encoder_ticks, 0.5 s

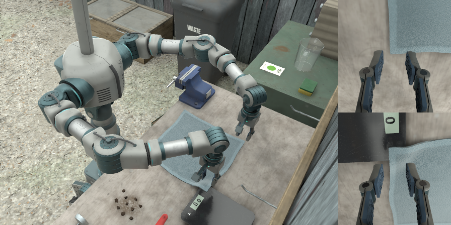R joints 103 19 -97 65 -81 90 -39, 616 -112 84, 0 0 -100, -99 10 0, 34. L joints 105 19 -108 56 -73 84 -62, 648 163 67, 0 1 -100, -99 11 0, 34. Torso joints 310. Base. Camera 782 -669 1001, -36 60 -72, 86 51 0
3216,2266,946,2788,1124,3067,1607,34,3245,2261,816,2681,1213,3006,1345,34,310,0,0,2048

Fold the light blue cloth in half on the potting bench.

3174,2252,933,2771,1102,3028,1603,34,3199,2259,810,2671,1195,2961,1340,34,310,0,0,2048
